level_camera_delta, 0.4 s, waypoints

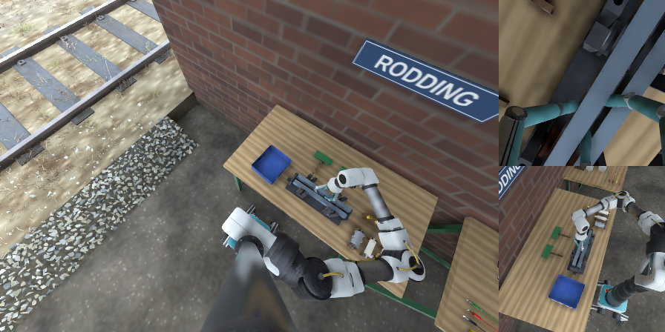R 452 1016 224, 0 100 0, -61 0 -79, 41, tips 0 -11 202, 27 22 200, -27 22 200. Base. Camera 1119, -1 93 36, 100 1 0

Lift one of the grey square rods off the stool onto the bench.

R518421523500500500485t500517494i499490499m501490499 B500500500
